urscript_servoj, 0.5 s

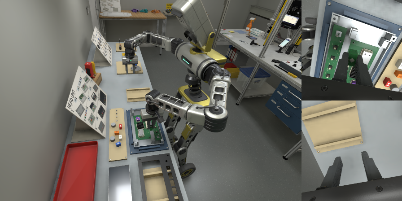R joints 81 68 -76 118 -90 97 -30, 380 -290 1032, 0 0 -100, 98 -19 0, 40. L joints 89 51 -99 113 85 -81 -34, 404 200 961, 1 0 -100, 99 -11 0, 15. Torso joints 468. Base. Camera 653 736 1645, -31 -70 -64, -93 37 5
servoj([1.4125, 1.1912, -1.3184, 2.0511, -1.5717, 1.6943, -0.5234]) # right
rq_move(163) # right
servoj([1.5606, 0.8912, -1.7360, 1.9674, 1.4916, -1.4139, -0.5972]) # left
rq_move(221) # left
set_torso([0.468])
set_base([0.000, 0.000, 0.0000])

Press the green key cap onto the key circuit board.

servoj([1.4862, 0.9251, -1.7753, 2.1070, 1.3887, -1.3659, -0.5537]) # left
rq_move(255) # left
